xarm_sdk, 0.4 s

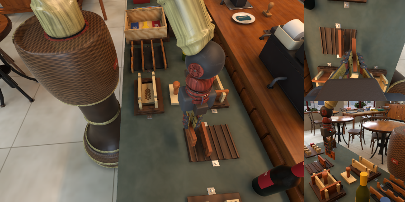R 556 -317 122, 1 -1 -100, -96 -29 -1, 11. Camera 490 -616 645, -12 59 -80, 99 12 -6
arm.set_servo_cartesian([556.4, -317.4, 122.2, -179.6, -0.4, -73.0])
arm.set_gripper_position(71)

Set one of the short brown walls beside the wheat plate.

arm.set_servo_cartesian([505.8, -247.1, 145.4, -179.9, -0.2, -49.2])
arm.set_gripper_position(2)
